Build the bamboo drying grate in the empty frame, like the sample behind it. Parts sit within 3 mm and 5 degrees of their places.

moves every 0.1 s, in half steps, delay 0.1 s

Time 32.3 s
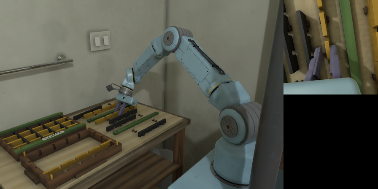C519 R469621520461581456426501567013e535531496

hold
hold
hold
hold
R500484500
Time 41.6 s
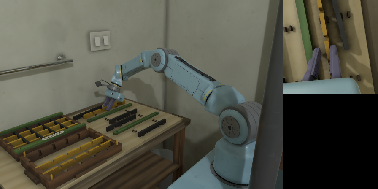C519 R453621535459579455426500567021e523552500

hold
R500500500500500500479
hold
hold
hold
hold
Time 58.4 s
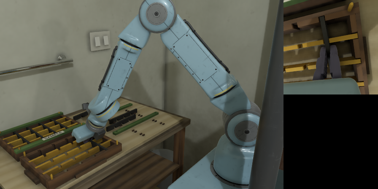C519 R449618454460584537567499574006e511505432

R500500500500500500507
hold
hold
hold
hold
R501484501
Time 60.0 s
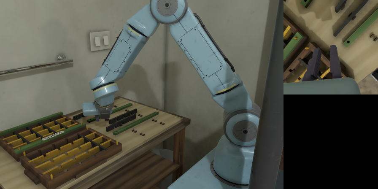C519 R464604475492583555599499515021e519499435

R548500565501556501500
R550500563503556500500
R547502560501556499500
R546504559501554499500
R543508556501552499500
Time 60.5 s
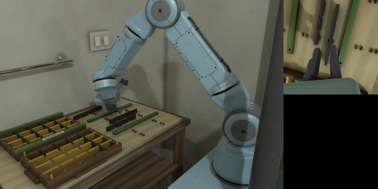C519 R477605492521582552593500463021e517502442

R535520542501544499500
R522530526501536499500
R513530513501522499500
R503524506500510500500
R501514501
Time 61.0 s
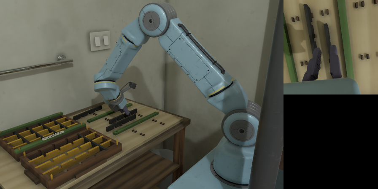C519 R484611500538581544575500434021e512509449

hold
hold
hold
R497510500
R497522500
R497530500
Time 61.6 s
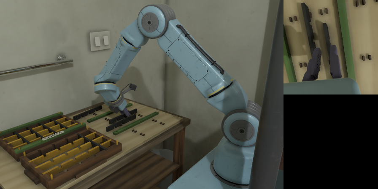C519 R484613500538582543575500434021e511511450

R500530500501498499500
R499524501
R497518503
hold
hold
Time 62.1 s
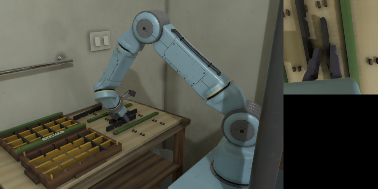C519 R483620501538581544576500435021e507515451

R500500500501500501479
hold
hold
hold
hold
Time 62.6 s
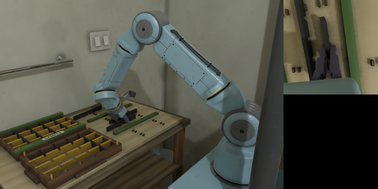C519 R483620501538581545576500435007e507515451

hold
hold
hold
R500482500
R499462499
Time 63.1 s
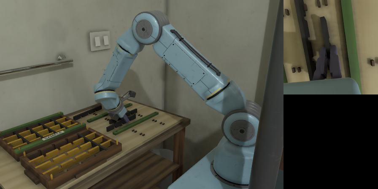C519 R483620501538581545576500435006e507515451

R497440494500488500500
R489428488499474499500
R471438464499460499500
R453460443500450500500
R442482428500444500500
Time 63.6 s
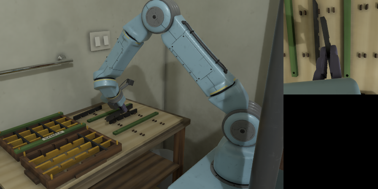C519 R480605497530581550586500449006e515505445

R441494424500444500500
R439500423500444500500
R439500423500444500500
R441500421499444501500
R438502421499444501500
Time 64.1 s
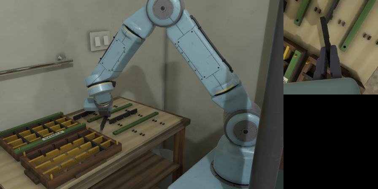C519 R464603476501581558600499500006e517501434

R439500420500444500500
R439500420500444500500
R441500418500444500500
R443504424500446500500
R454518438499454501500
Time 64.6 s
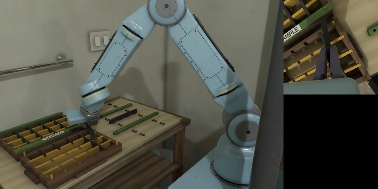C519 R447603454471581550586499551006e516500428

R468532458499462501500
R483536477500476500500
R494528491500490500500
R500516500
hold
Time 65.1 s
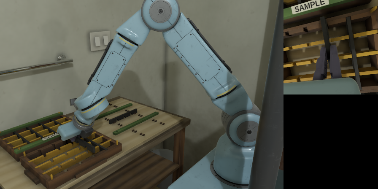C519 R440610444458582540567499574006e512504425

hold
hold
R499502499
R499506499499498499500
R499508499496498496500
R500510500496500496500
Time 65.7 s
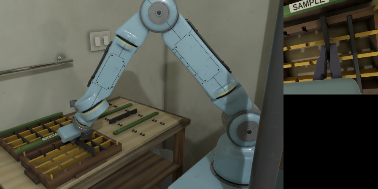C519 R440611444458582539567499574006e511504426

R500508500
R499506501499500499500
R497506503
R499510501
R500510500501500501500
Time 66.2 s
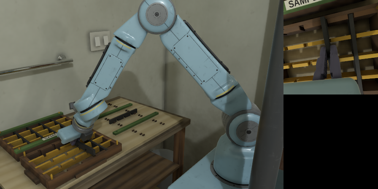C519 R440614444460584537567499574006e510506427

R501508499504500504500
R501508499504500504500
R501508499503500503500
R500508500503500503500
R500510500
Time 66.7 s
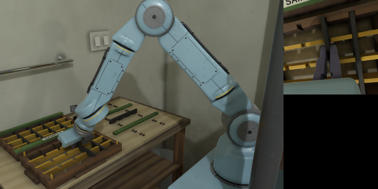C519 R440616444458582539567499574006e508507425

R500510500
R500508500
R500506500
hold
hold
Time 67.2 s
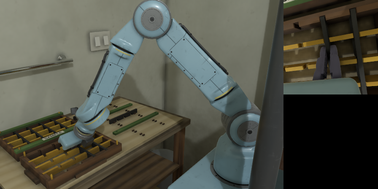C519 R440618444457581539567499574006e507508425

R500500500500500500500
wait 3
R500500500500500500510
R500500500500500500507
hold
hold
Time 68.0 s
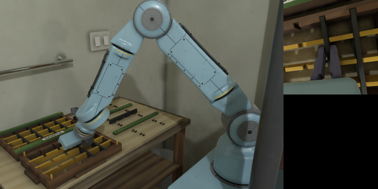C519 R440618444457581539567499574010e507508425

hold
hold
R501482501
R504460507500502500507
R515440524500518500500
R526434544500534500500
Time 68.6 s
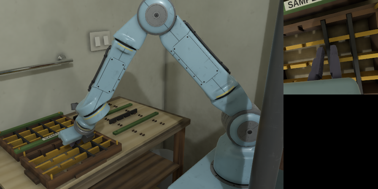C519 R441612445458581540569499573016e509506425

R540456567500546500500
R552484589500554500500
R559500599500556500500
R559502599500556500500
R561500597501556499500
